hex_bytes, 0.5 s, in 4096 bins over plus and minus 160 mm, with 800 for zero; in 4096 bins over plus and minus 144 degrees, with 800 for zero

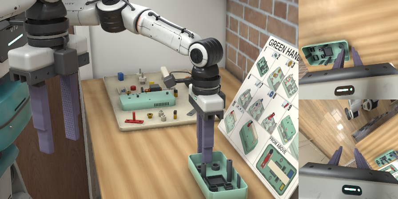R -163 338 711, 0 100 0, 57 0 82, 49. L 118 543 1026, 0 100 0, -19 0 98, 28. Base. Camera 574, -1 36 93, 100 3 0

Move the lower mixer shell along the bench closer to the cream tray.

8008008008008008009E28057FF817800800800E0E800800800
